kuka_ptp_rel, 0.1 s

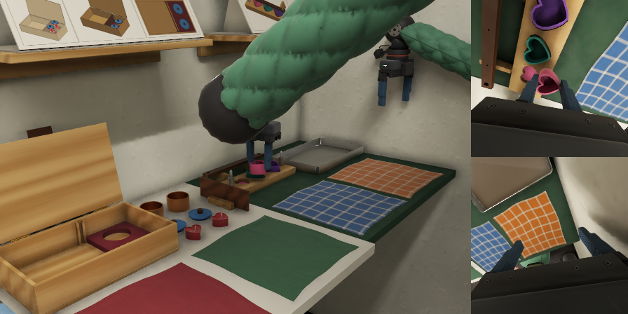R joints 22 33 -10 99 37 -113 14, 749 -438 213, 0 0 -100, 0 -100 0, 110. L joints 50 16 -64 71 50 -87 -22, 854 12 75, 0 0 -100, -93 -36 0, 42. Torso joints 916. Camera -91 787 475, 77 -56 -30, -60 -80 -2

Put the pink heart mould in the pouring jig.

L: PTP_REL {A1 0.62, A2 0.10, A3 -0.12, A4 -1.67, A5 0.78, A6 0.64, A7 -4.04}
L: GRIP(35.9)
